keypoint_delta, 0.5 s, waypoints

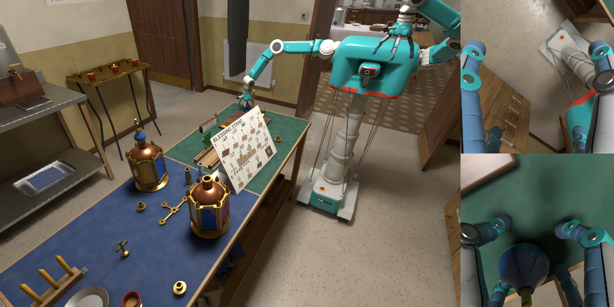R 113 825 1711, -8 99 13, 20 -11 97, 70, tips 0 -46 124, 34 0 124, 0 38 124, -48 0 123. L 726 286 1120, 0 100 0, -86 0 50, 126, tips 0 73 123, 73 0 123, 0 -73 123, -73 0 123. Base. Camera 1645, 0 60 80, 100 1 0

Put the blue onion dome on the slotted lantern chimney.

R500500500498501491502499509t500500500i512500500m500508500r500500500 L500500500 B500500500
